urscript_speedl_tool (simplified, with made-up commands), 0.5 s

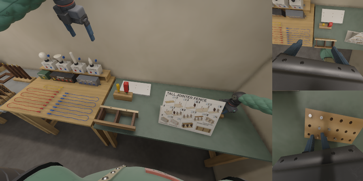R 780 812 483, 0 100 0, 5 0 100, 22. L -262 186 534, 1 97 26, 94 7 -32, 100. Base. Camera 859, 0 74 68, 100 0 0

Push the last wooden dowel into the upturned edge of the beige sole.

right: speedl(in_tool([0.000, 0.000, -0.008, 0.00, 0.00, 0.00]), a=5)
right: rq_move(255)
left: speedl(in_tool([0.000, 0.000, 0.000, 0.00, 0.00, 0.00]), a=5)
left: rq_move(24)
set_base([0.000, 0.000, 0.000])
